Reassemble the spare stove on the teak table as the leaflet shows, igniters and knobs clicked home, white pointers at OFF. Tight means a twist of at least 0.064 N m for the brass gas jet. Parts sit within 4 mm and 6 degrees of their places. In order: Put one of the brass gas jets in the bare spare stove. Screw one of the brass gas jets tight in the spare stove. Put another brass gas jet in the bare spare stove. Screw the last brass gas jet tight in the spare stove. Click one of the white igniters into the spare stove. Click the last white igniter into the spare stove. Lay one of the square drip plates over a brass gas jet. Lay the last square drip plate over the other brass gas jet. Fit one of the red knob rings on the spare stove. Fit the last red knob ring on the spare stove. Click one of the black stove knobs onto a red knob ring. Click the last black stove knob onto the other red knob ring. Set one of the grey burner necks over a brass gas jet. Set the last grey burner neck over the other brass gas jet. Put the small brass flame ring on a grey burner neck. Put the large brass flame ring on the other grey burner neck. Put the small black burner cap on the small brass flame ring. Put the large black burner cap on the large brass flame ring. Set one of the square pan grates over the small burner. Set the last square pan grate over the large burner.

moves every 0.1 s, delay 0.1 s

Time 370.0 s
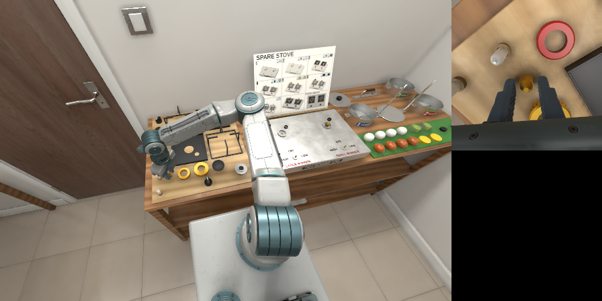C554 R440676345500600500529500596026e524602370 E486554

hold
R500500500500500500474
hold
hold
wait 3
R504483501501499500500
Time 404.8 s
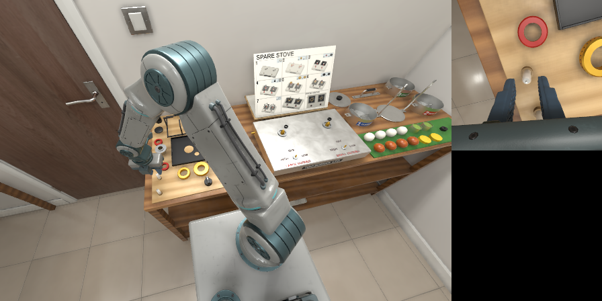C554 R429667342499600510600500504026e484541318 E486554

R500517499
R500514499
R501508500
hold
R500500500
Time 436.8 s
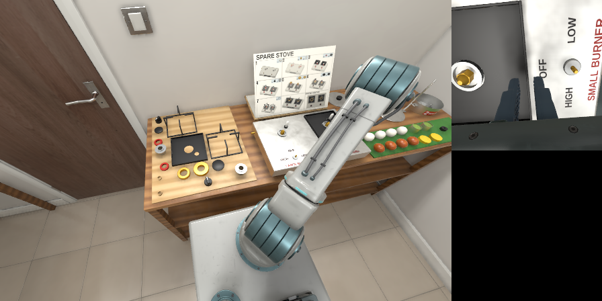C554 R633653387500600501522501402016e582553331 E486554

R445495493
R443498492
R443500492
R444501492
R443501492
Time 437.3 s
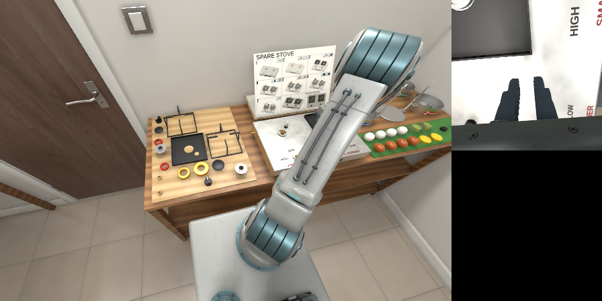C554 R605651383500600501521501402016e567540326 E486554

R443501491
R444501491
R444500492
R444500492
R443501492
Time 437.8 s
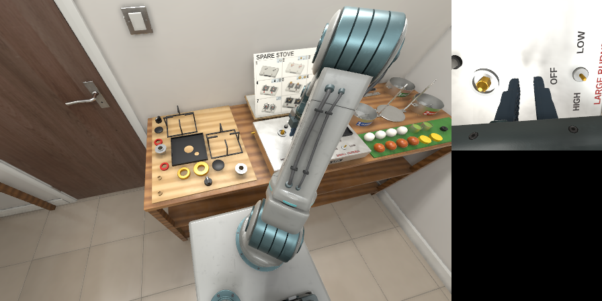C554 R575652379500600501521501402016e552531322 E486554

R443501491e479491492
R444501492
R444501492
R443501492
R443500492
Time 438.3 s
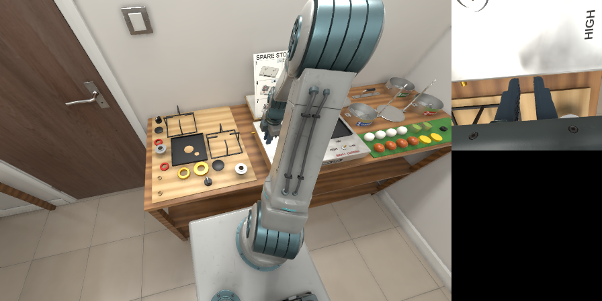C554 R546653374500600501521501402016e539527318 E486554

R444500492
R444501491
R444501492
R444502492
R444503492
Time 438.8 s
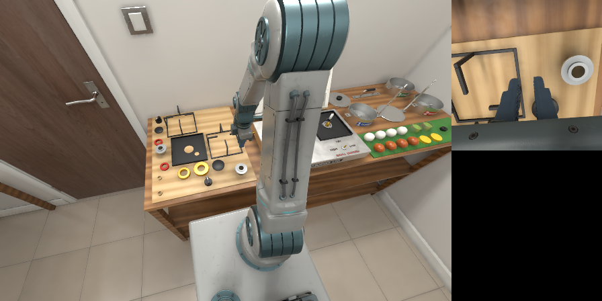C554 R516653370500600501521501402016e527526316 E486554

R444504492
R444505492
R444507491e477508506
R444509491499500501500
R445510492
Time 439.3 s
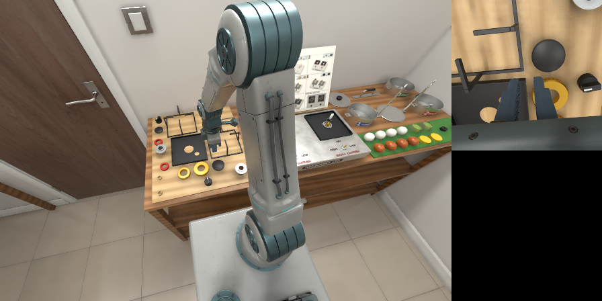C554 R487656365500600500521500402016e514528317 E486554

R445511492
R450514492
R459518494
R476521497
R490521499
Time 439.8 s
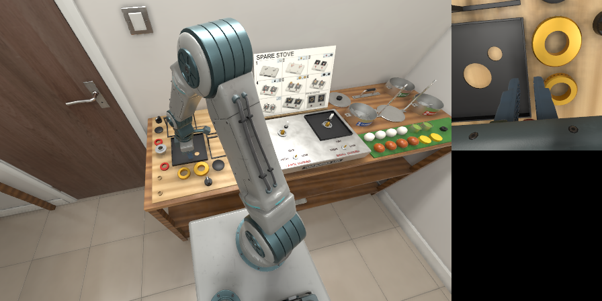C554 R462664362500600500521500402016e499535321 E486554

R499513500
hold
hold
hold
R500500500
hold
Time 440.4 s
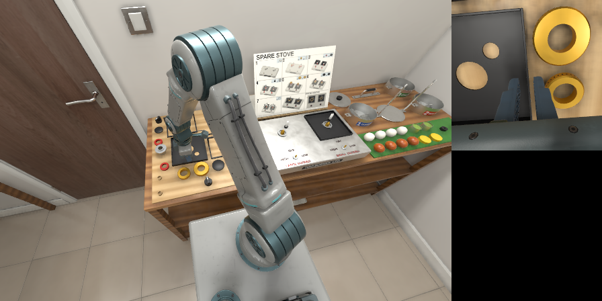C554 R461668362500600500521500402016e495538324 E486554

R500502500
R500511499500501500500
R500520499
R500522499
R500517499
R500509499
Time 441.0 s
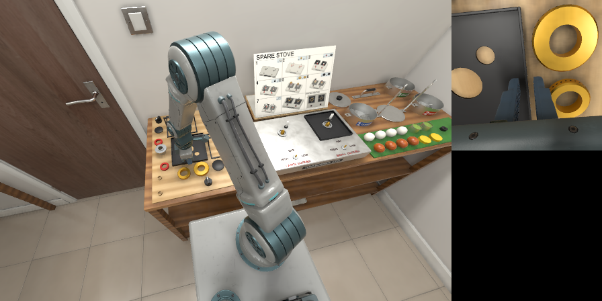C554 R461675362500600500520500402016e492542327 E486554

hold
hold
hold
R501500500500500500484
hold
hold
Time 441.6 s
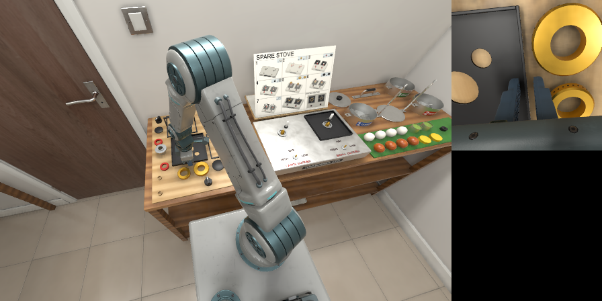C554 R461677361500600500520500402008e491543328 E486554

R500500500
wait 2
R500483500
R500465500
R501454501e521475479
R504454501e523477479
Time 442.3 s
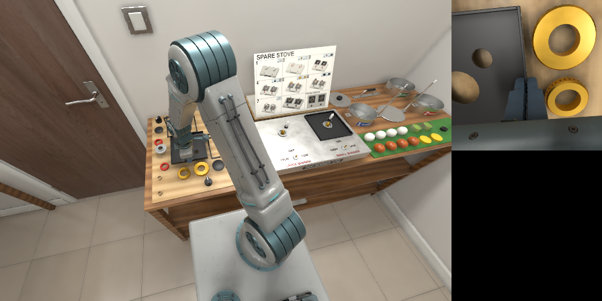C554 R461670361500600500520500402002e494539324 E486554

R515458505501495500500
R528464508500490500500
R542477512500486500500
R551489516500483500500
R555495516501481500500
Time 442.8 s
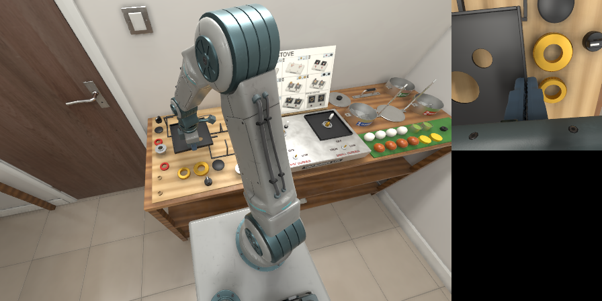C554 R471651364500600500533500405002e508529316 E486554

R555495516501481500500
R555495515501482499500
R554495516501482499500
R555496516500481500500
R555496516500481500500
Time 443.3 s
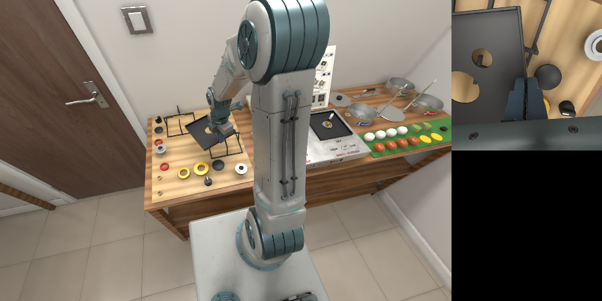C554 R500648372500600500562500422002e522526316 E486554

R555496516501481500500
R555495515501481500500
R555495515500482500500
R555495516500482500500e528504505
R554495516501481500500
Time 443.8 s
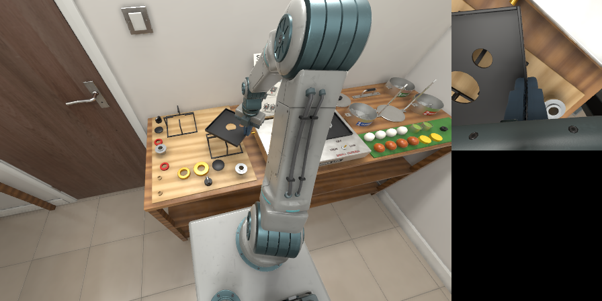C554 R529646381499600500585501447002e535527318 E486554

R555495516501481500500
R555496515500481500500
R554496516500482500500
R554496516501482500500
R554495515501481500500
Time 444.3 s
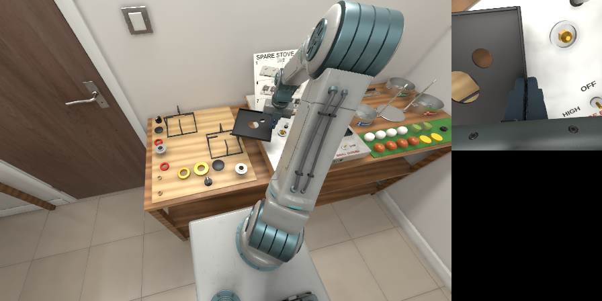C554 R557644389499600499598501479002e550530321 E486554

R555496515500481500500
R554498515500482500500
R550504515500483500500
R543511512501484500500
R527522508
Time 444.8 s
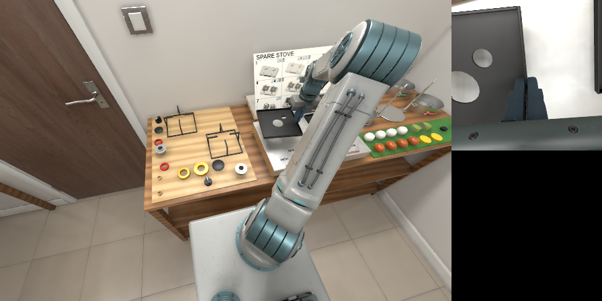C554 R585643397499600499599501512002e564538326 E486554

R511529503500497500500e516517510
R501529500e511514509
R499523499e507510507
R499513500e503505505
R499504500e501502502
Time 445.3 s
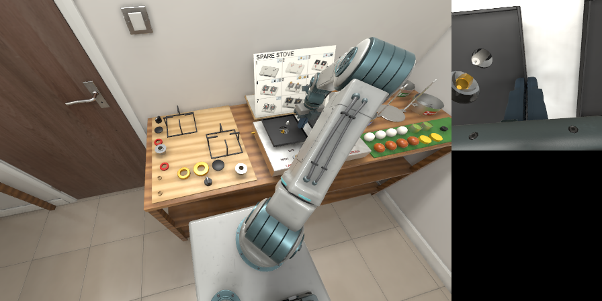C554 R593656399500600499598501521002e572546331 E486554

hold
R500499500500500501500
R500499500
hold
hold
